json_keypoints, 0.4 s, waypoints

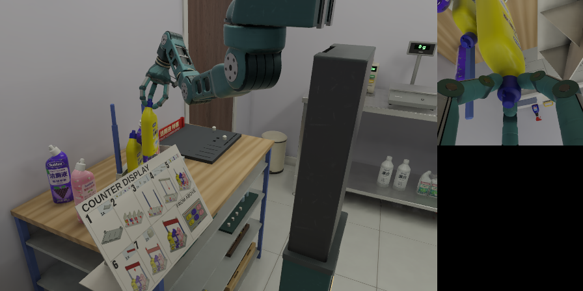R 572 -241 355, -1 57 -82, -71 58 41, 22, tips 0 -19 151, 16 9 152, -18 10 152. Base. Camera -188 693 718, 41 -82 -41, -89 -46 2
{"arm": {"points": [572.8, -308.8, 453.4, 586.6, -253.0, 346.0, 556.9, -228.5, 363.2], "thumb": [0.0, -19.1, 151.4], "index": [16.1, 9.3, 151.9], "middle": [-17.7, 10.2, 151.7]}, "base": [0.0, 0.0, 0.000]}

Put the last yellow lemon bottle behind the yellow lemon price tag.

{"arm": {"points": [571.6, -308.9, 416.9, 580.2, -248.6, 312.6, 561.1, -232.9, 323.7], "thumb": [0.0, 9.6, 133.7], "index": [-19.9, -9.7, 124.4], "middle": [18.2, -10.7, 122.8]}, "base": [-0.1, 0.0, 0.000]}
